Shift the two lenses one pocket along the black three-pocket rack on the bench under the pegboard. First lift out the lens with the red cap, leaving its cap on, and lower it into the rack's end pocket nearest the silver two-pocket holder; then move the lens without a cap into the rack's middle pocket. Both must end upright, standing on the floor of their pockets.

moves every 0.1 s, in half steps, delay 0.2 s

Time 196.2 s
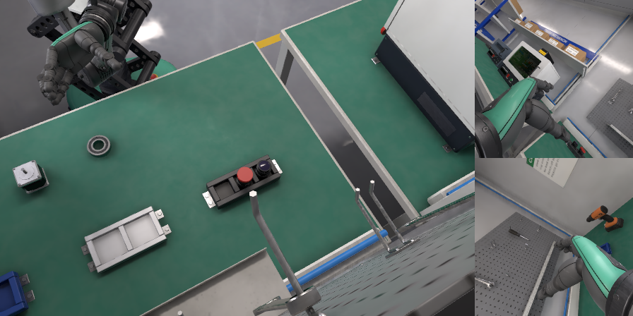C565 R444642354547482414412500452096t515488623i521606624m504606625r487607622l472604602e416730424 L510686500511493401407534487096t515512623i521394624m504394625r487393622l472396602e422732593

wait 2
Ri501500500r500489501l500498501
Ri502500500m501500500r500458494l502476507
Rm502500500r502437467l506446496
Rm502500500r503451448l507440468
Ri501500500l504464455
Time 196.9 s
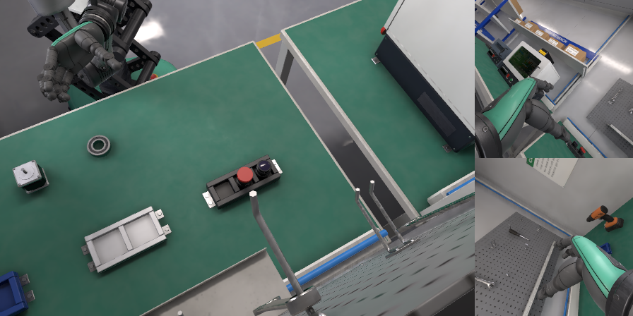C565 R444642354547482414412500452096t515488623i523605624m505606625r487574619l473587608e416730424 L510686500511493401407534487096t515512623i521394624m504394625r487393622l472396602e422732593

Rl501491466
Rl500501488
Ri500498501r500501495l501501494
R510510499502496505500t500506501i500491501m500494500
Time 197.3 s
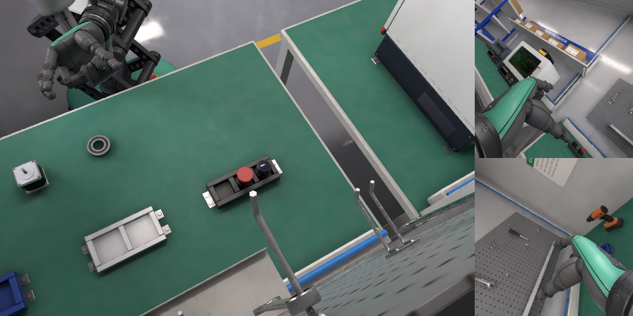C565 R444642354547482414412500452096t515488623i524605624m506606625r490539571l478538565e416730424 L510686500511493401407534487096t515512623i521394624m504394625r487393622l472396602e422732593

R525526495507490513500t500511501i500486501m500488500
R540544492514486521500t500512501i500488500m500488500
R550554491515482526500t500512500i500490500m500488500
R556558489516480529500t500512500i500489500m500488500
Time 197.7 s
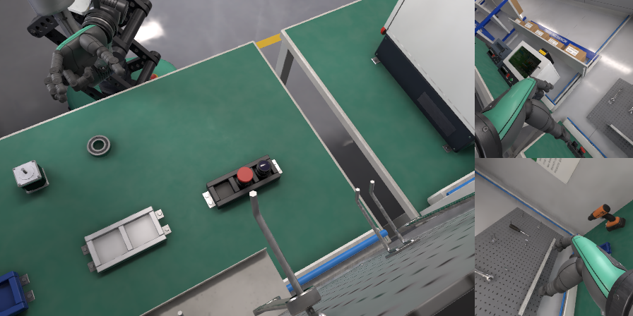C565 R447645353551487415414497448084t515496624i524593626m506597625r490540566l479539560e415730425 L510686500511492401407534487096t515512623i521394624m504394625r487393622l472396602e422732593

R556558489518478530500t500512500i500496500m500488500
R558560490518478530500t500505500i500496500m500495500
R558560490518478530500t500504500i500497500m500497500
R558558490518478530500t500508499i500494499m500496499r500500499l500500499
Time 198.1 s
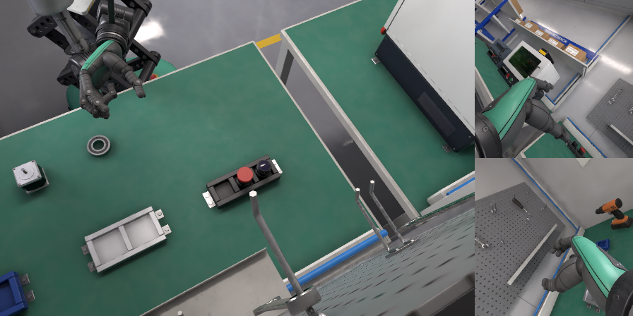C565 R457656351562506422422488438059t515509624i524583626m506584625r490540566l479539560e412732427 L510686500511493401407534487096t515512623i521394624m504394625r487393622l472396602e422732593

R557558487517480532500t500501500i500499500m500498500r500501500l499500500
R557558487515480531500t500508499i500496499m500495499r500500499l500500499
R559558488516478529500t500497500i500501500m500501500r500500501l500500501
R559558488518478530500
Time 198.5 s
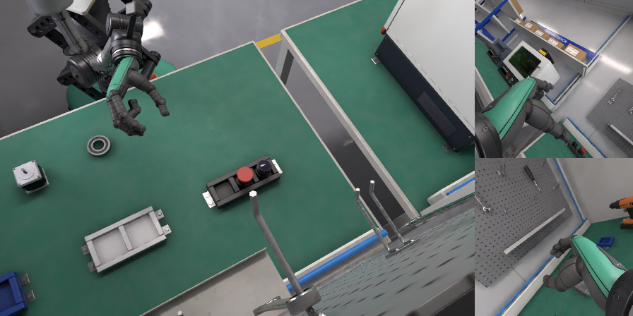C565 R471671349569531435438480424049t515515624i524579625m506579625r490540566l478539559e412732425 L510686500511493401407534487096t515512623i521394624m504394625r487393622l472396602e422732593

R559558488518478530500
R557560487518480530500i500501500
R557560487516480529500e528486495
R559562488516478529500e547486514
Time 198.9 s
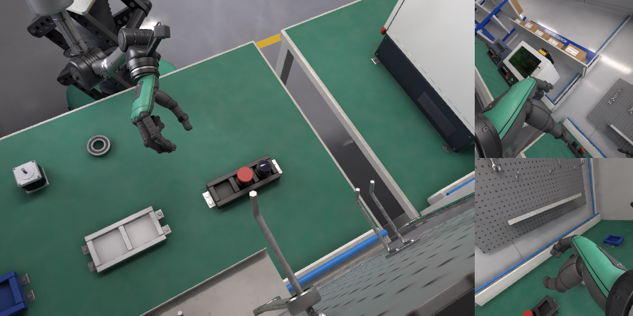C565 R483684347569553450454478414051t515514624i524580625m506580625r490540567l479539560e413730422 L510686500511493401407534487096t515512623i521394624m504394625r487393622l472396602e422732593

R560562489518478530500e554482518
R559562488518480530500e545478501
R557562487516480529500e536474492
R554566488516480529500e542472498
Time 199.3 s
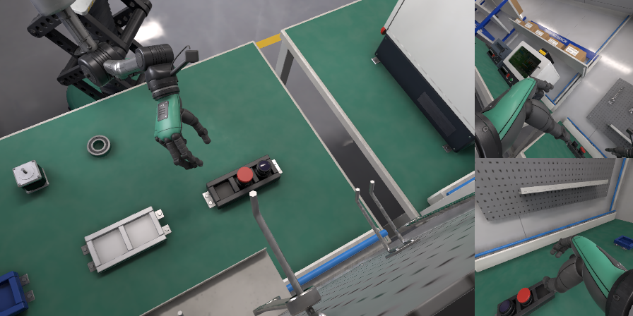C565 R495697346562572467472481406052t515513624i524580625m506580625r490540567l479539560e421727423 L510686500511492401407534487096t515512623i521394624m504394625r487393622l472396602e422732593

R556566489517478527500e541468495
R550562491515480526500
R539552491513484523500e527470487
R523538494509490516500e525480500
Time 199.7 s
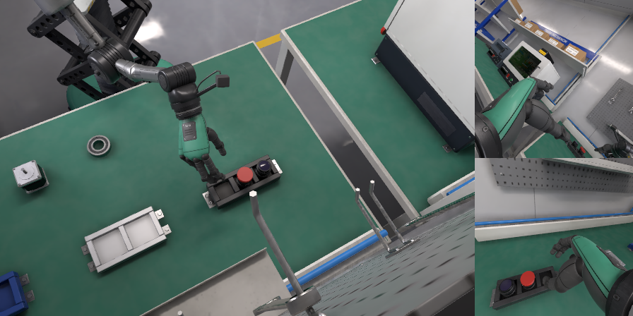C565 R506711344549586485490489401052t515513624i524580625m506580625r490540567l479539560e429721422 L510686500511493401407534487096t515512623i521394624m504394625r487393622l472396602e422732593

R513520498e519490510
Re510498510
R500500500
hold
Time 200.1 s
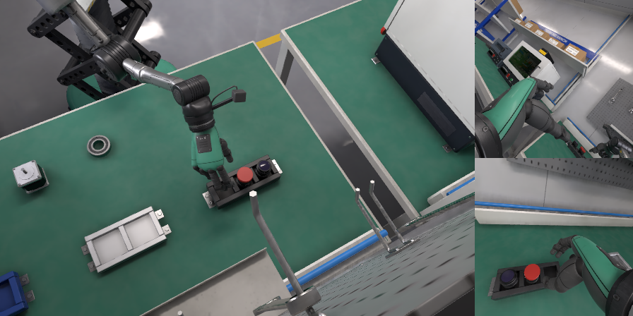C565 R510718343541591493497494400052t515513624i524580625m506580625r490540567l479539560e434716421 L510686500511493401407534487096t515512623i521394624m504394625r487393622l472396602e422732593

hold
hold
R510510507
R521520516
R532532522
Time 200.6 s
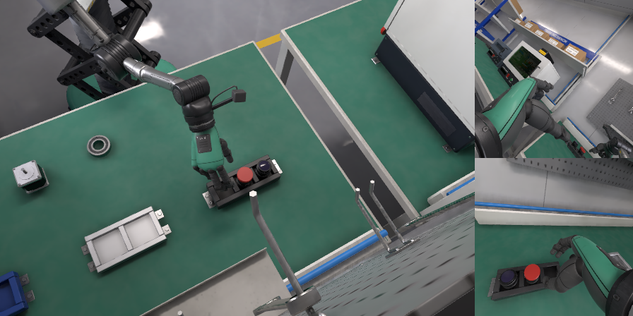C565 R510718343541591492496493400052t515513624i524580625m506580625r490540567l479539560e435716422 L510686500511492401407534487096t515512623i521394624m504394625r487393622l472396602e422732593

R538540518
R535548510500498500500
R529550502
R517542498
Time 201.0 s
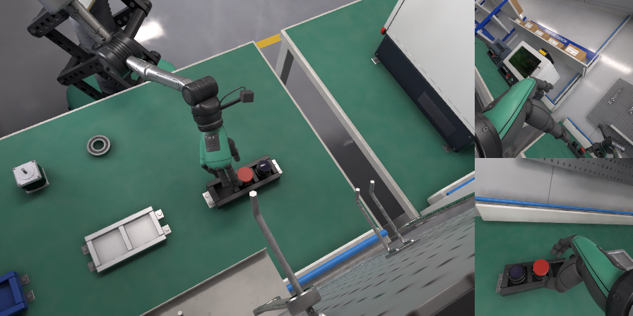C565 R516724346541591492496493400052t515513624i524580625m506580625r490540567l479539560e436717424 L510686500511493401407534487096t515512623i521394624m504394625r487393622l472396602e422732593

R508532498t500503500i500498500m500498500
R501518498t500509500i500492500m500492500
R498510499t500512500i500488500m500489500
Rt500511500i500488500m500489500
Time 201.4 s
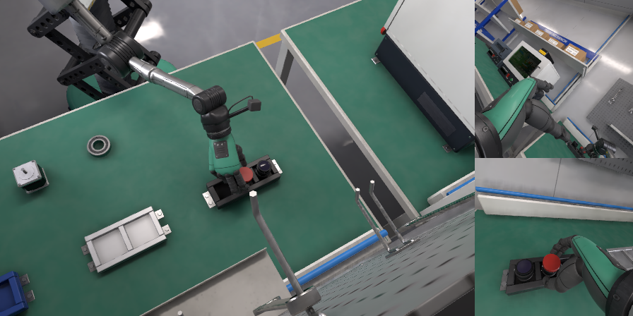C565 R520733346541591493497493400051t515514624i524580625m506580625r490540567l479539560e436717425 L510686500511493401407534487096t515512623i521394624m504394625r487393622l472396602e422732593

Rt500509500i500489500m500489500
Rt500497500i500501500m500496500
Rt500502499i499498499m500500499r500500499
Rt501509498i499496499m500499499r500500498l500500498
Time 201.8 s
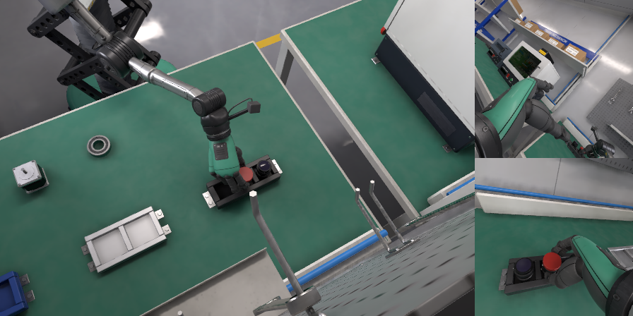C565 R520734346541591493497493400028t515524625i524568626m506567625r490540567l479539560e436717425 L510686500511492401407534487096t515512623i521394624m504394625r487393622l472396602e422732593

R501494503t501512498i499494499m500498499r500500497l501500497
R499484502t501510498r500500497
R500470500t501510498i499493498m500495499r500500497l501501497
R500458500t501510498r500500497
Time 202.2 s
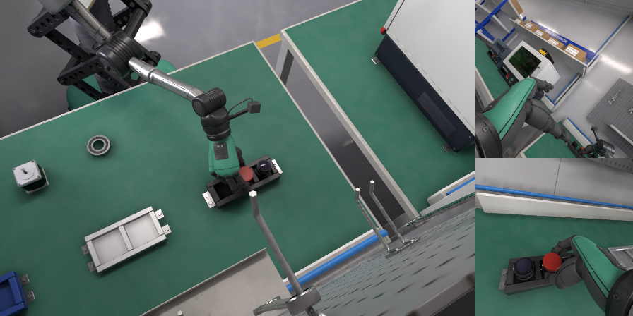C565 R520734346541591493497493400028t515524624i524568626m506567625r490540565l479539558e436717425 L510686500511493401407534487096t515512623i521394624m504394625r487393622l472396602e422732593

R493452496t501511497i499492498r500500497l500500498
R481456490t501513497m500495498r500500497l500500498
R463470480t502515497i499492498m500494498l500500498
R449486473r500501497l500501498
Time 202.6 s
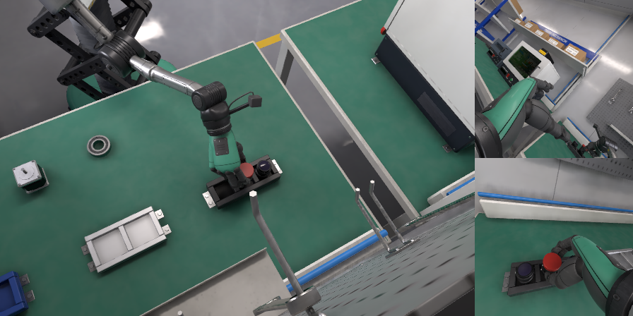C565 R520728347541591493497493400027t515524624i524568625m506566625r490540561l479540555e437715424 L510686500511493401407534487096t515512623i521394624m504394625r487393622l472396602e422732593

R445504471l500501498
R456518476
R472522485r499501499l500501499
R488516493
